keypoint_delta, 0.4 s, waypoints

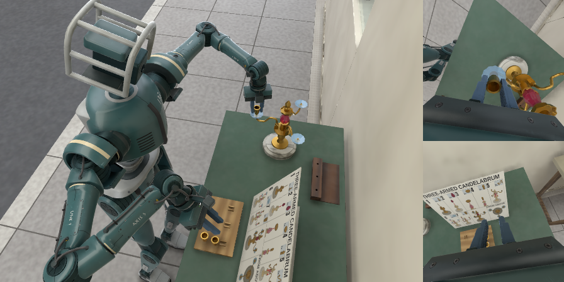R 1 880 447, 58 80 -14, -26 2 -96, 25. L 180 1031 1067, 5 100 -1, 99 -5 10, 27. Base. Camera 1254, -1 76 65, 100 2 0

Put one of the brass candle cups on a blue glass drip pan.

R500500500 L500508500492501499509500501 B500500500
